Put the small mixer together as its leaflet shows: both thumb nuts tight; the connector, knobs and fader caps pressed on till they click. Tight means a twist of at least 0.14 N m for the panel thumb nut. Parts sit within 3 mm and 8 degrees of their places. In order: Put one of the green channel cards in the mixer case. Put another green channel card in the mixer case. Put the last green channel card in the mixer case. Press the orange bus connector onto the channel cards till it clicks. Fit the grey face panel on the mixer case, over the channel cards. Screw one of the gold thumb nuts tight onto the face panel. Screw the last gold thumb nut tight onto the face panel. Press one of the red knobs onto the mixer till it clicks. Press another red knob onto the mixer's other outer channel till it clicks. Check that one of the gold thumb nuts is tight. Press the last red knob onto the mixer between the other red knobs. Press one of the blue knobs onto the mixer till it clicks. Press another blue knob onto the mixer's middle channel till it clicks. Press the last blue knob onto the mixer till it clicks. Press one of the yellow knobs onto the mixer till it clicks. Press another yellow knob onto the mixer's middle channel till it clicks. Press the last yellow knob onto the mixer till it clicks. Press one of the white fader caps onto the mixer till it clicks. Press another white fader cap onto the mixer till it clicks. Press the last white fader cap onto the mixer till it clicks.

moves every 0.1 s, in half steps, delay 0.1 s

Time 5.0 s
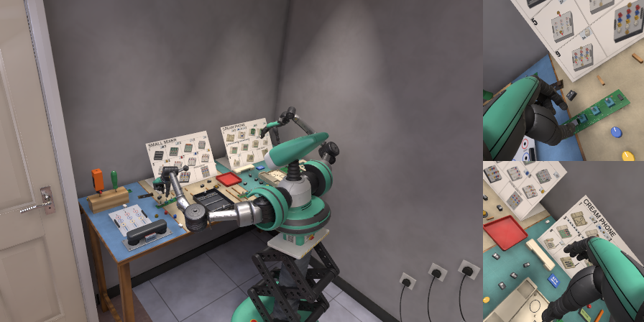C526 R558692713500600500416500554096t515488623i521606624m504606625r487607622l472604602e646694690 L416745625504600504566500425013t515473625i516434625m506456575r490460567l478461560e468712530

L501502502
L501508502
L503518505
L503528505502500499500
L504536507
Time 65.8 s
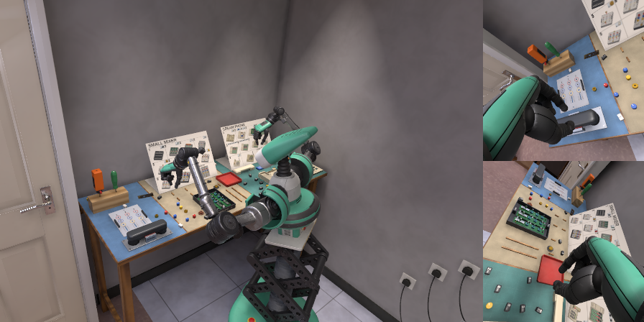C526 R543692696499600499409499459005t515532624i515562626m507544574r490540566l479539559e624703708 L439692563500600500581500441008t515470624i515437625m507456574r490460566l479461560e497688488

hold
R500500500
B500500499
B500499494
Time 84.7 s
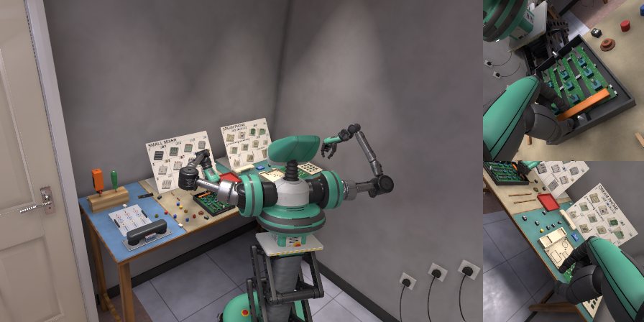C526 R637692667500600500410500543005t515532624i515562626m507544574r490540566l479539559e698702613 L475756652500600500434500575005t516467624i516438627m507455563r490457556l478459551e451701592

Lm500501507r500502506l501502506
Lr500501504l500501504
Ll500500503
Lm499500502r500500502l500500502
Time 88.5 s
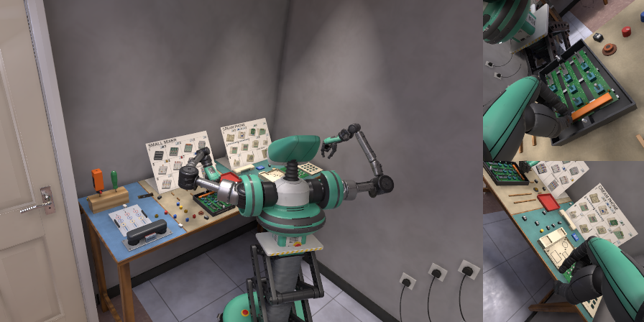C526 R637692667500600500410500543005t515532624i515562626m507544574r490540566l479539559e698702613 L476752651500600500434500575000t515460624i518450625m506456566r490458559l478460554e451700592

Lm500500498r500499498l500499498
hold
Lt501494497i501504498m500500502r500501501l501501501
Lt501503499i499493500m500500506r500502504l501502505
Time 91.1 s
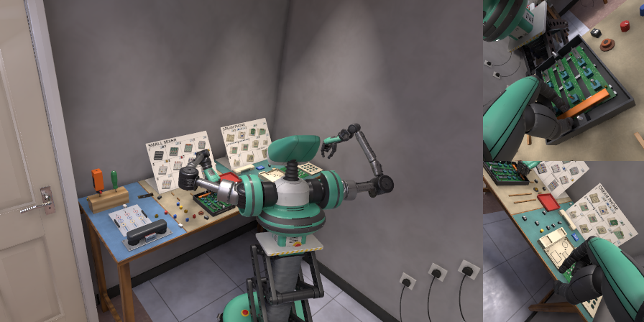C526 R637692667500600500410500543005t515532624i515562626m507544574r490540566l479539559e698702613 L475756652500600500434500575001t515464625i515440626m506457574r490460566l479461560e451701592

Lt501495498m500500497r500500497l501500497
L498496501m500500497r500500497l500500497
L498494501m500500497r500500497
L498490501m500500497r500499498l500499498
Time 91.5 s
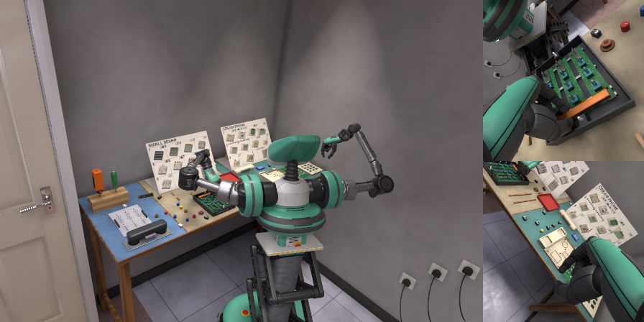C526 R637692667500600500410500543005t515532624i515562626m507544574r490540566l479539559e698702613 L475755652500600500434500575000t515464624i516441626m507457570r490460562l479461556e451701592

hold
Lt500497499m500499498r500499499l500499498
Li501507498r500499499
Lt500499500
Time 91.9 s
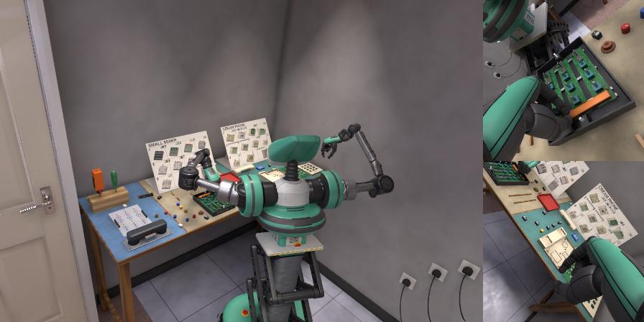C526 R637692666500600500410500543005t515532624i515562626m507544574r490540566l479539559e698702613 L475754652500600500434500575000t516460623i516445625m507456567r490459560l479460554e451700592

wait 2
R489502502500498500500t500497500i500502499
R473506503500496500500 L498500501t500502500i500500499m500501501r500500501l500500502
R448512508500494500500 Lt499507501i499494500m500500502r500501504
R426518510500490500500 L498498501t500510502i499490501m500501506r500501505l501501505
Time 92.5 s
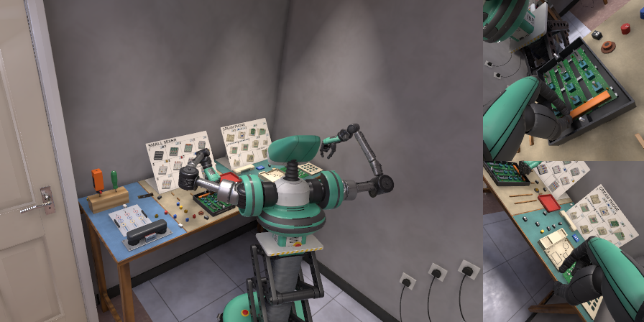C526 R635693667500600500409500542008t515530624i515563625m507544574r490540566l479539559e698702613 L475754652500600500434500575000t516460623i516446625m507456567r490458560l478459554e451700592

R400524515500486500500 L500490500i499490501r499500503
R384530516500484500500 L499474503502496499500r500500502l500501503
R373532518501482502500 L493452512502484499500t500502500m500500502r500500502e500484500
R371532517501482502500 L483440525500468500500l500500501e503476505
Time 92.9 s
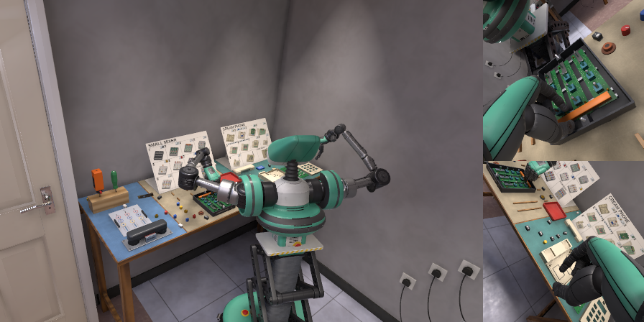C526 R616697669501600500406501534009t515529624i515564625m507544574r490540566l479539559e695697622 L475752652500600500433500574008t515470625i516436625m507457573r490459564l479461558e451700592

R371532517501482502500 L469450544500442500500
R371532517501482502500e442462576 L456468562500420500500
R369534518499482503500e430462576 L449484571500406500500
R369532518501482502500 L449488571500406500500
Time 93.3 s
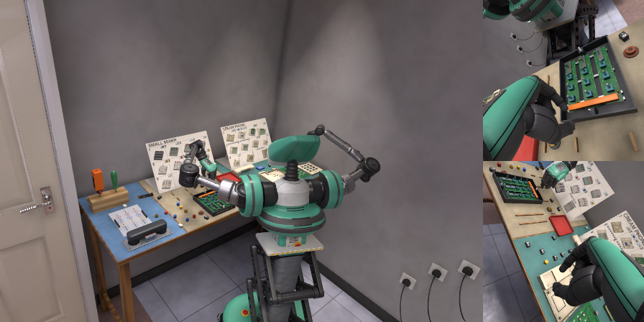C526 R591704673501600500402501522009t515529624i515564625m507544574r490540566l479539559e684689638 L470742660500600500411500546009t515470625i515435625m507457574r490459566l479461559e451697593

R369532518501482502500 L453492564500416500500
R371532517501482502500 L463494553503430501500
R372532519502482503500 L475496538503450501500e498494494
R372532519502482503500 L484498523503468501500
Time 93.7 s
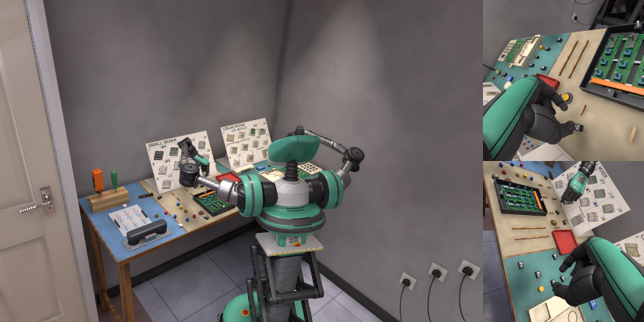C526 R565711676501600499400501509009t515529624i515564625m507544574r490540566l479539559e666684653 L461740673500600499401500489009t515470625i515435625m507457574r490459566l479461559e452697594

R370532520501484502500e386496548 L492500510
R369532518501484502500e379498538
R369532518501482502500e374510529 L500500500500500500500
R372534519501482502500e368520521
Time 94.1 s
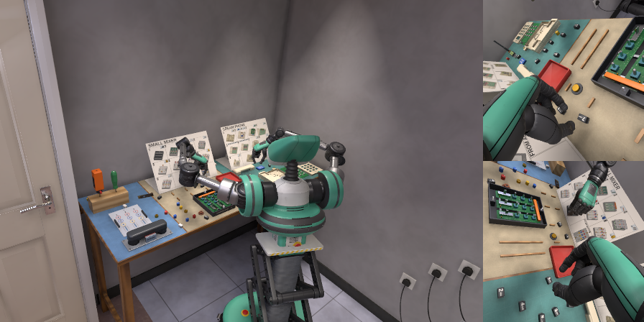C526 R539718680501600500400501497009t515529624i515564625m507544574r490540566l479539559e643683663 L458740676500600500403501475009t515470625i515435625m507457574r490459566l479461559e452696593

R370532520502482503500e367522508
R373536521502484503500e359526496
R374540519501484502500e355534479
R383546518501486502500e356538465
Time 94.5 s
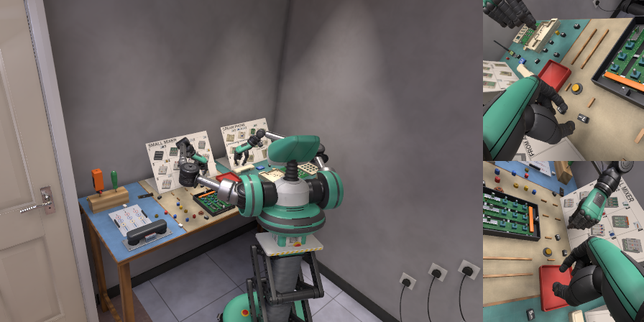C526 R513725684501600499401501484009t515529624i515564625m507544574r490540566l479539559e615688665 L459740676500600500403500475009t515470625i515435625m507457574r490459566l479461559e452696593

R412560514503490501500e383540464
R444566510503494501500e428538470
R477556505
R495538503
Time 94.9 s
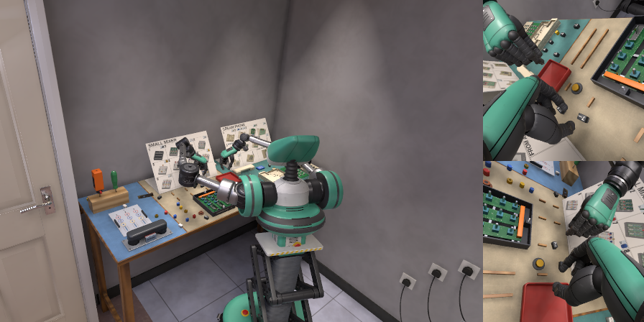C526 R494736686501600499403501476009t515529624i515564625m507544574r490540566l479539559e591695658 L458740676501600500403501475009t515470625i515435625m507457574r490459566l479461559e452696593

R502518503
R501506502501500502500
hold
hold
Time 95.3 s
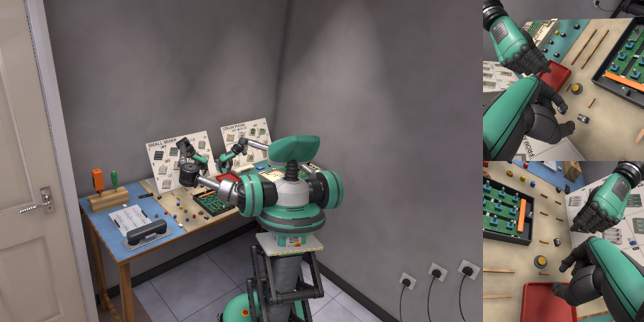C526 R493741686500600500403500475009t515529624i515564625m507544574r490540566l479539559e591698658 L459740676501600500403501475009t515470625i515435625m507457574r490459566l479461559e452696593

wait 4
R500498500
hold
hold
hold
B500502502
B499507507
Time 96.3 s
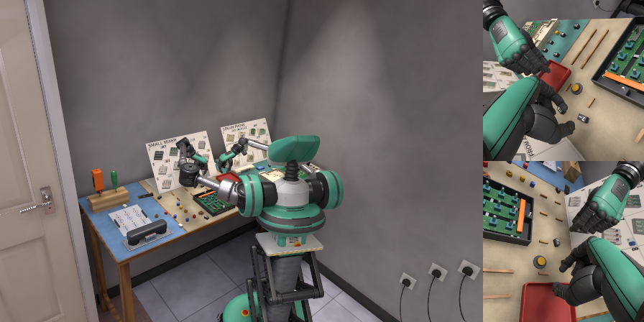C526 R493741686500600500403500475009t515529624i515564625m507544574r490540566l479539559e591698658 L458740676501600500403501475009t515470625i515435625m507457574r490459566l479461559e452696593

B497515514
B495524521
B494533529
B492540535
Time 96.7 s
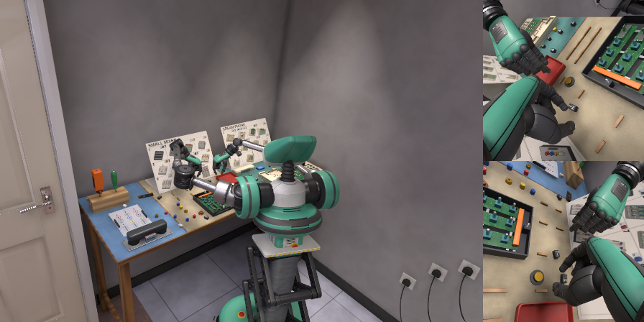C526 R482741680500600500404499471009t515529624i515564625m507544574r490540566l479539559e583698657 L448740668500600500404500471009t515470625i515435625m507457574r490459566l479461559e446696587

B491545541
B489549545
B489552548
R501498497 B488555550
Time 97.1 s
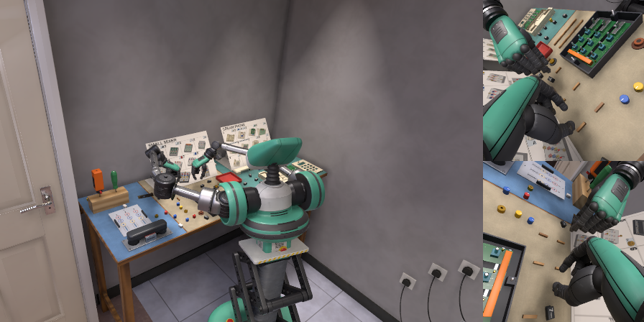C526 R452741659500600500408500460009t515529624i515564625m507544574r490540566l479539559e557698649 L419740643500600500408500460009t515470625i515435625m507457574r490459566l479461559e428696564

B488556551
B488555550
B489552547
B490548544
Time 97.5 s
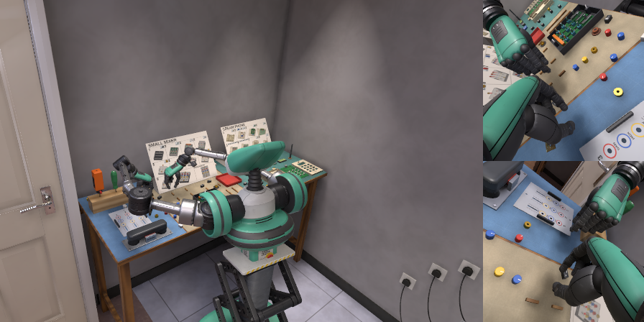C526 R420741629500600500415500448009t515529624i515564625m507544574r490540566l479539559e525698634 L390740610501600500415501447009t515470625i515435625m507457574r490459566l479461559e410696532

B491544540
B492537534
B494530527
B496522520
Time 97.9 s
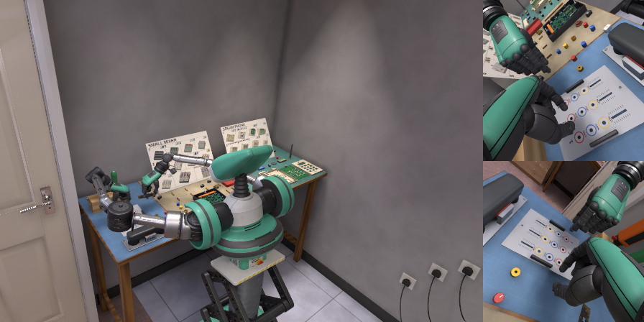C526 R399741604500600500421500439009t515529624i515564625m507544574r490540566l479539559e502698619 L371740581501600501421501439009t515470625i515435625m507457574r490459566l479461559e399696505

B498514513
hold
hold
hold
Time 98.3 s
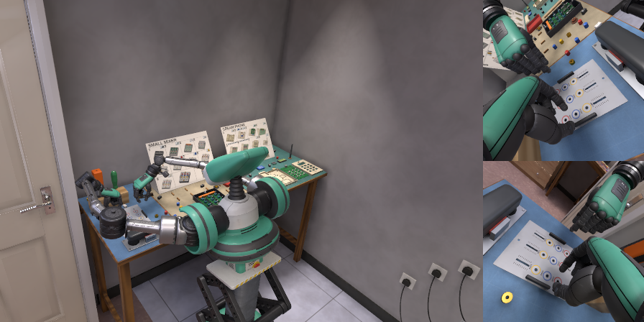C526 R393741597500600500423500436009t515529624i515564625m507544574r490540566l479539559e494698614 L366740573501600501423501436009t515470625i515435625m507457574r490459566l479461559e395696495

hold
hold
hold
hold
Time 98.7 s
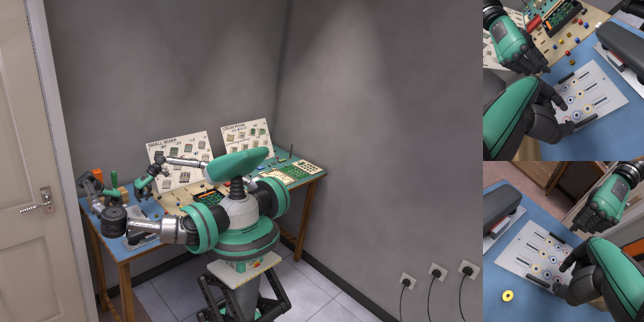C526 R393741597500600500423500436009t515529624i515564625m507544574r490540566l479539559e494698614 L366740573501600500423501436009t515470625i515435625m507457574r490459566l479461559e395696495

hold
R502506503 L502506503
R503518505 L503518505
R505532508 L507532510
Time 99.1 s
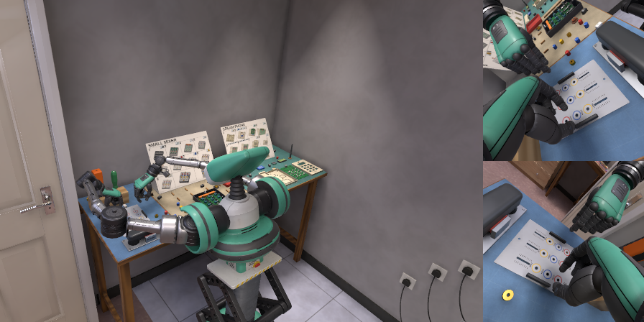C526 R394742598500600500423500436009t515529624i515564625m507544574r490540566l479539559e494698614 L367741574501600500423501436009t515470625i515435625m507457574r490459566l479461559e395696496

R508542512500502500500 L507540515498502501500
R509538513 L506536513
R505526508 L504526509
R502512503 L502512503
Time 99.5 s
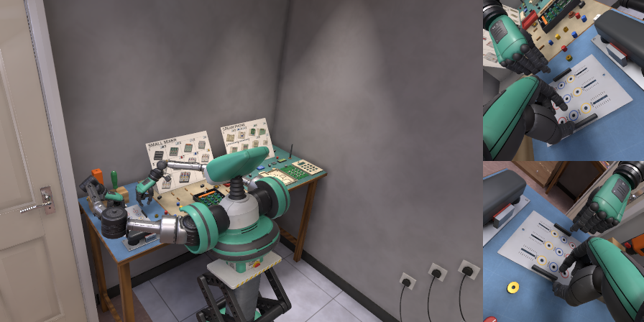C526 R395749600500600500422500437009t515529624i515564625m507544574r490540566l479539559e496702617 L368748576500600499422500437009t515470625i515435625m507457574r490459566l479461559e395699497

hold
hold
hold
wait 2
R501502494503500501500 L501502497504500502500
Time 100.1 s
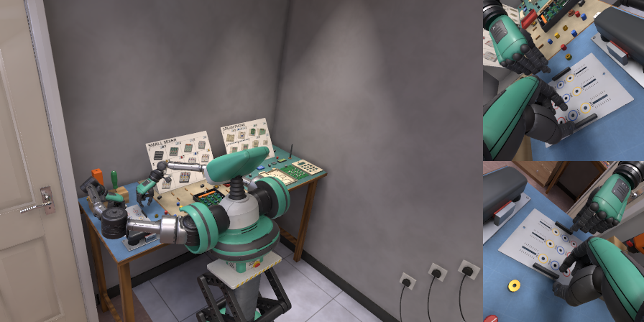C526 R395750600500600500422500437009t515529624i515564625m507544574r490540566l479539559e496703617 L368749577500600499422500437009t515470625i515435625m507457574r490459566l479461559e395699498

R501506490503498501500 L500508493505500504500
R501514480506496501500 L499518487506500506500
R500524474508496502500 L498526482506500506500
R500532478508496502500 L497532485505500504500
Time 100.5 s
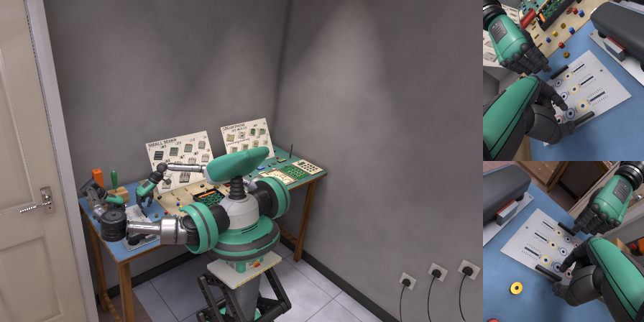C526 R395752598499600503423501436009t515529624i515564625m507544574r490540566l479539559e496703617 L367752575497600503422500437009t515470625i515435625m507457574r490459566l479461559e395700495

R500536488 L497532492504500502500
R500528496 L500526500
R500520500 L500516500
L500506500
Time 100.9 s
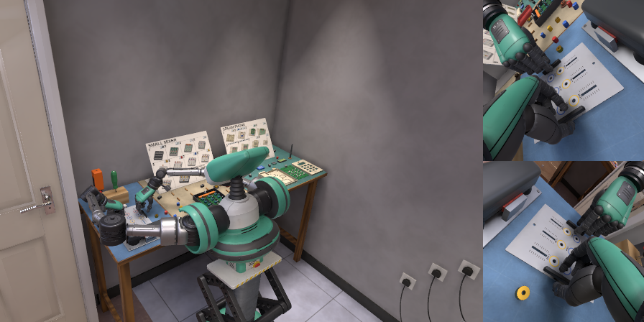C526 R395758596499600506424503435009t515529624i515564625m507544574r490540566l479539559e496706617 L367758574496600505423500437009t515470625i515435625m507457574r490459566l479461559e395702492

R502502499
hold
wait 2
Rt500505500i500497500 Lt500494500i500505500
hold
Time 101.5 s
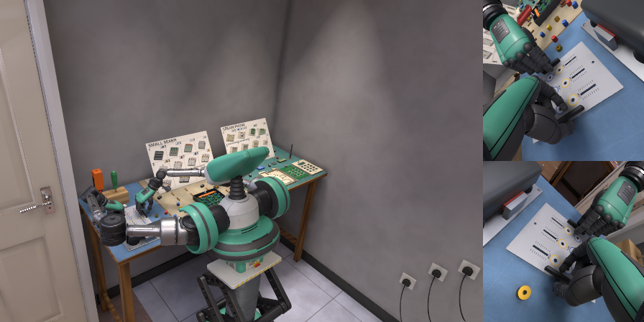C526 R395759596499600506424503435009t515529624i515564625m507544574r490540566l479539559e496706617 L367758574496600505422500437009t515470625i515435625m507457574r490459566l479461559e395703492

Ri500497500 Lt499494500i500505500
Rt500504500i500497500 Lt500495500i501505500
Ri500497500 Lt500495500i501505500
Rt500503500i500496500 Lt500499500i501505500
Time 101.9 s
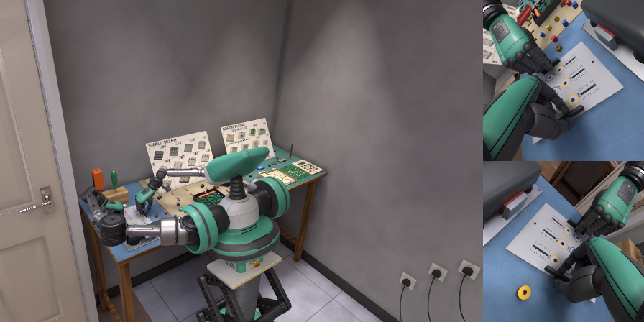C526 R395759596499600506424503435002t515535624i516560625m507544574r490540566l479539559e496706617 L367758574496600505422500437000t515464625i516441626m507457574r490459566l479461559e395703492

Rt500504500i500501500 Lt500498499i500502499
Ri500502500 Lt501493498i501506498m500500499r500500499l500500499
Rt500504500 Lt501489496i501509496m500500497r500500497l500500497
Rt500504500 Lt501489496i501510496l501500497
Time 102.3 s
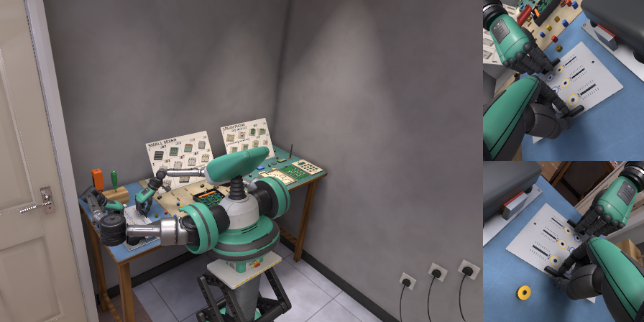C526 R395759596499600506424503435000t515539624i516560625m507544574r490540566l479539559e496706617 L367758574496600505422500437000t515463625i516444626m507457574r490459566l479461559e395703492

Rt500501499i500497499 Lt501489496m500500497r500500497
Rt501505498i501493498m500500499r500500498l500500499 Lm500500497r500500497l501499498
Rt501508496i502490497m500500497r500500497l501500497 Lm500500497l500500498
Rt501509497r500500497 Lm500500497r500500497l500500498
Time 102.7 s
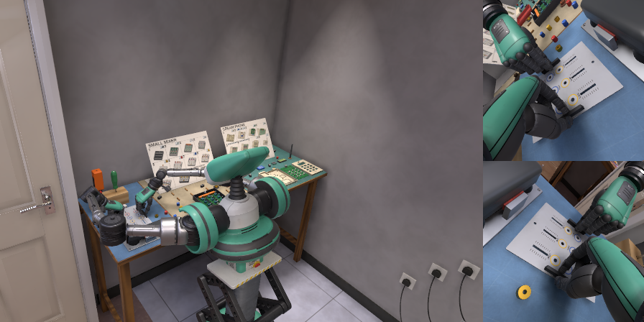C526 R395759596499600506424503435000t515540624i516559625m507544574r490541566l479539559e496706617 L367758574496600505422500437000t515462624i516444625m507456570r490459562l479460556e395703492

R500494500i501492498m500500497r500500497l501501497 L502494499m500500497l500500498
R502488499m500500497r500500497e497486499 L502488499m500500497r500499497l500499498
R502474499m500500497r500500497l500500498 L502476499
R502460499m500500497r500500497l500500498 L503460501m500500497r500499498l500499498
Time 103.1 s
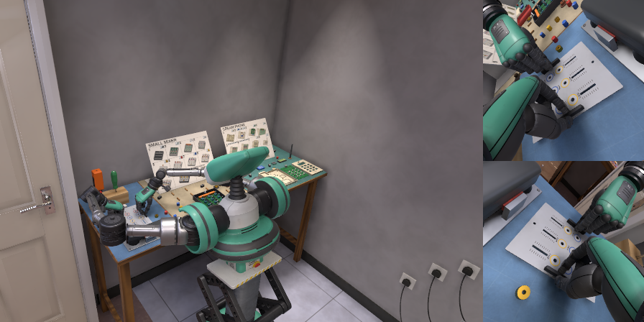C526 R395759596499600505424503435000t515541624i516558625m507544570r490540562l479540555e496706617 L367758574496600505422500437000t515462624i516444625m507456566r490459559l479460553e395703491

R505448504 L506446506e502480499
R515440512m500500497r500501497l500501498 L516440514e501478502
R532450524 L532452524m500499499r499499499l500499499e500480504
R548472538m500500497l500501498 L549474539
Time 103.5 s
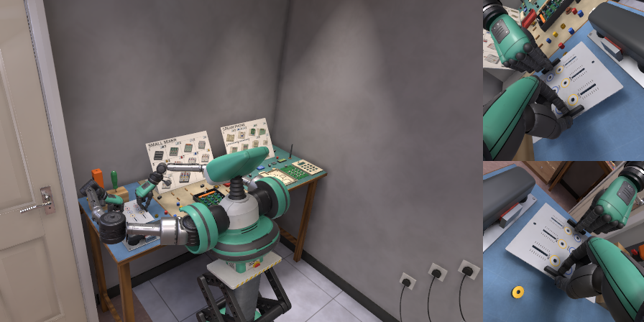C526 R396750597499600506424503435000t515540624i516558625m507544566r490541559l479540553e497701618 L368748575496600505423500437000t515462624i516444625m507456563r490458557l478459551e396699491

R562492548 L560490549
R564498551m500501498r500501499l500501499e561496554 L565498553
R564498551e562494548 L564498551
R564500551502500499500e563494542 L564498551
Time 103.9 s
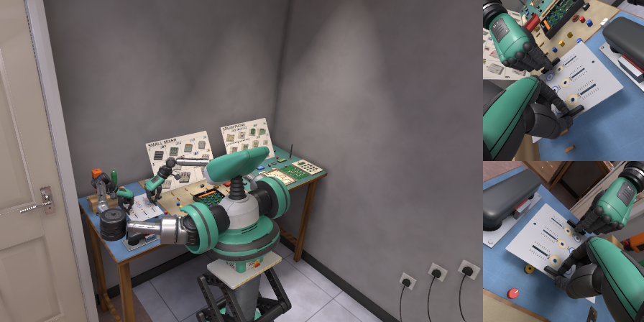C526 R407746605499600506424503435000t515540624i516558625m507544563r490541557l478541551e508699629 L379745583496600504422499437000t515462624i516444625m507455563r490458556l478458551e395698494

R563500550r499501499 L564498551
R564498551 L564498551
R564500551 L564498551
R564500551 L564498551e501488535
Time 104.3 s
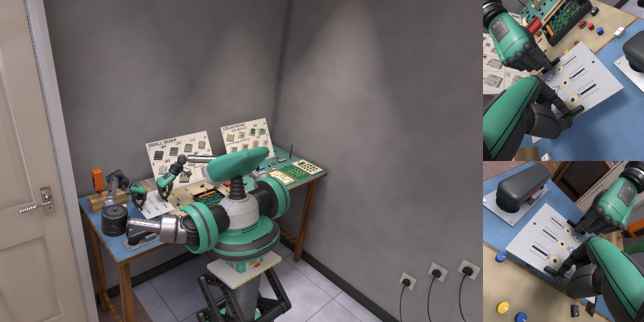C526 R420746616499600506424503435000t515540624i516558625m507545563r490543556l478542551e521698637 L392745594496600504423499437000t515462624i516445625m507455563r490458556l478458551e395697499

R564500551 L564498551
R564500551e561500520 L564498551
R564500551e563498516 L564498551
R563500550e561498513 L563498550
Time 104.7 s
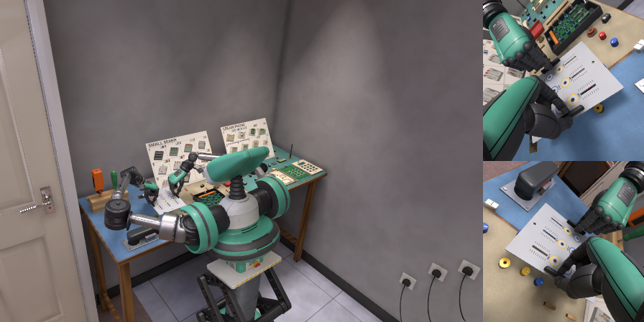C526 R433746626499600506424503435000t515540624i516558625m507545563r489543556l478542551e534700642 L405745604496600504422499437000t515462624i516445625m507455563r490458556l478458551e396695507

R563498550 L563496550
R564500551 L563498550
R564500551502500499500 L564498551e513490549
R564500551 L564498551e515488550
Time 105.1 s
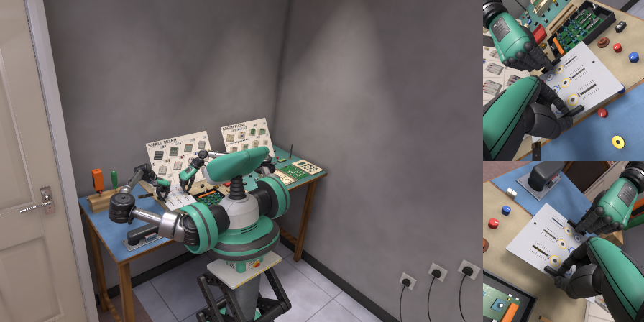C526 R445746636499600505424503435000t515540624i516558625m507545563r489543556l478542551e546700644 L417745614496600504422499437000t515462624i516445625m507455563r490458556l478458551e397694516

R564498551 L563498550e518490553
R564498551 L563498550e519494552
R564500551 L563498550e522494552
R564500551 L564496551e526494555
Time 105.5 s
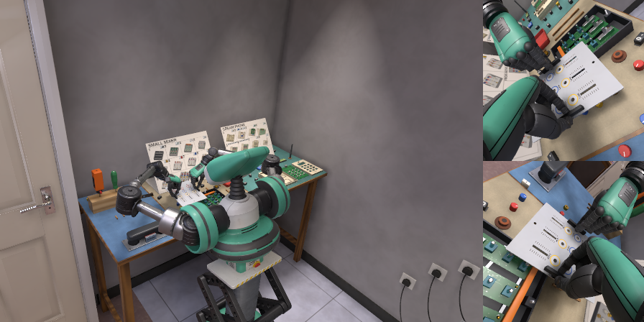C526 R460746648499600506424503435000t515540624i516558625m507545563r489543556l478542551e559702645 L432745626496600504422499437000t515461624i516444625m507455563r490458556l478458551e402692530

R564498551 L563498552e528494551
R565500549502500499500 L563500550502500499500e531496556
R565498549 L565498549e534496552
R567498547 L565496546e535496551
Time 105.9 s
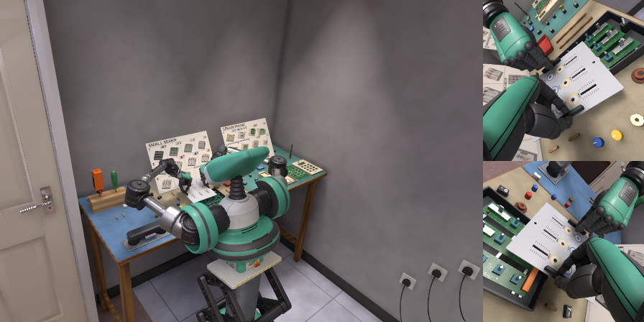C526 R471746657498600506424503435000t515540624i516558625m507545563r489543556l478542551e566702644 L443745635496600504422499437000t515461624i516444625m507455563r490458556l478458551e406691538

R564498525499500498500 L563498524e526490533
R561500487497500495500 L561498487499500498500
R554496455497500495500 L555496457498500497500
R551498439497500495500 L552498440497500495500
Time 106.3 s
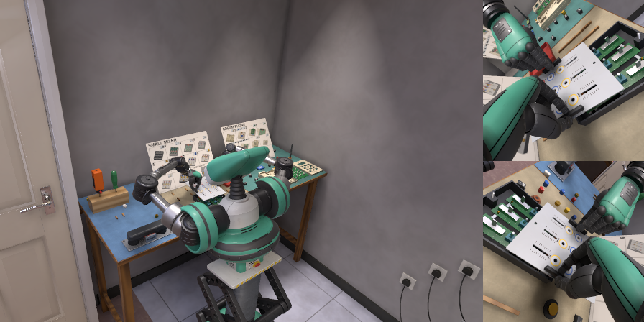C526 R484746662499600505424503435000t515540624i516558625m507545563r489543556l478542551e575702642 L456745640496600504422500437000t515461624i516444625m507455563r490458556l478458551e412689545

R545498440495500496500 L546498442497500495500
R538500449495500496500 L539500451495500496500e490482478
R528504465495500496500 L528502465
R516508480 L519506481
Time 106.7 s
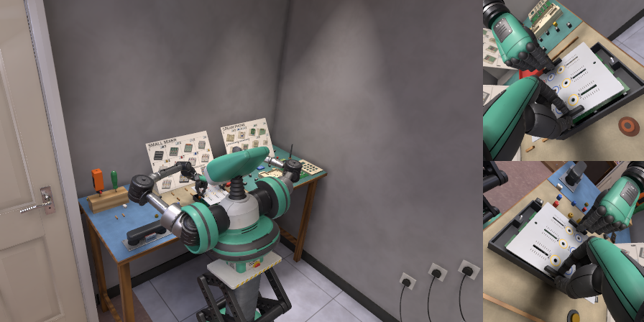C526 R493746651502600503424503435000t515540624i516558625m507545563r489543556l478542551e586703637 L465746629499600501423500437000t515461624i516444625m507455563r490458556l478458551e409686540

R507508488 L508508490
hold
hold
hold
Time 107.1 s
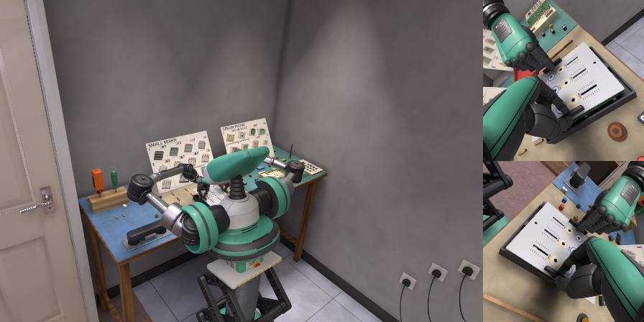C526 R496748648503600501424503435000t515540624i516558625m507545563r489543556l478542551e588703636 L467747626499600500423500437000t515461624i516444625m507455563r490458556l478458551e408685539

R500498500
hold
L502500499
R500500496 L502500496
R499500491499498498500 L503502491501498497500
R501500487501496497500 L502502484
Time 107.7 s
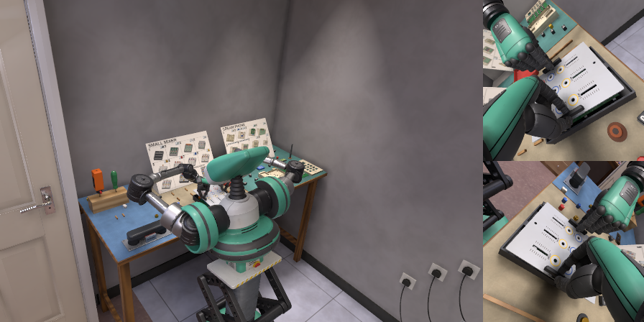C526 R496748648503600501424503435000t515540624i516558625m507545563r489543556l478542551e588703636 L467747626500600500423500437000t515461624i516444625m507455563r490458556l478458551e408685539

R500500486501496497500 L504502483501496497500
R500500488 L503502486
R500500493 L502502492499498498500
R501502497 L501502497
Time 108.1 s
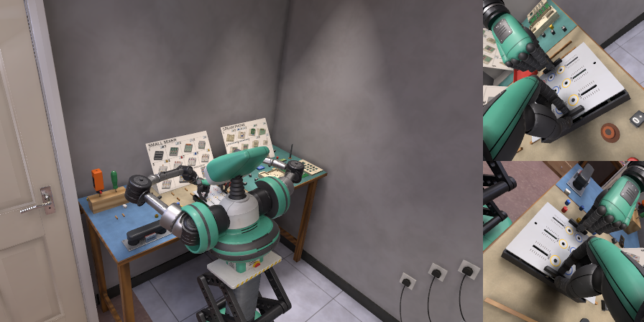C526 R496748646505600501426504433000t515540624i516558625m507545563r489543556l478542551e588703636 L468748623501600501424502435000t515462624i516444625m507455563r490458556l478458551e407685537

L500502500
R500504500 L502504499
R500506500 L502506499
R501508497 L502508499
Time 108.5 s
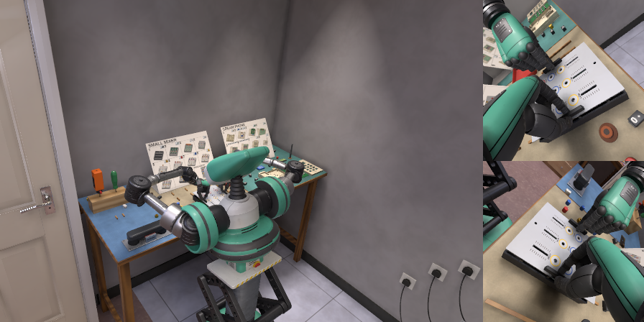C526 R496749645505600501426504433000t515540624i516558625m507545563r489543556l478542551e588703636 L468749623502600500424502435000t515462624i516444625m507455563r490458556l478458551e407686536

R499506498 L500506500
L500504500
R500500500
hold
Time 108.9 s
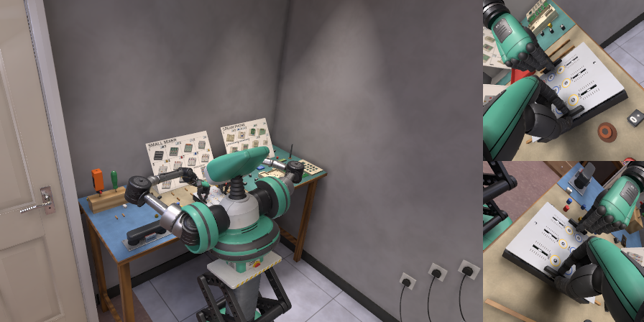C526 R496750645505600501426504433000t515540624i516558625m507545563r489543556l478542551e588704636 L468750623502600500424501435000t515462624i516444625m507455563r490458556l478458551e407686537

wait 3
R499498498
hold
hold
R499502498 L502502499
R499508498 L502506499
R499512498 L500510500
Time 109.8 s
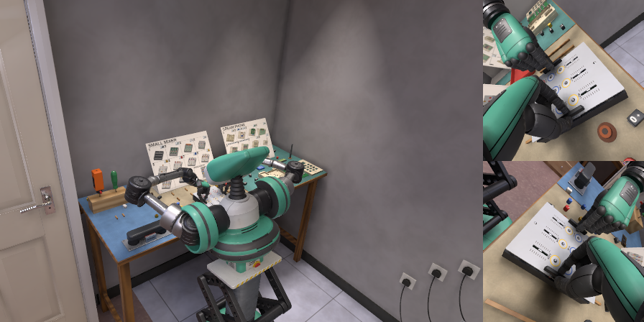C526 R496751645505600501426504433000t515540624i516558625m507545563r489543556l478542551e588704636 L468751623502600500424501435000t515462624i516444625m507455563r490458556l478458551e407687537

R499510498 L500510500
R499508498 L500508500
R501506497 L502504499
L502502499
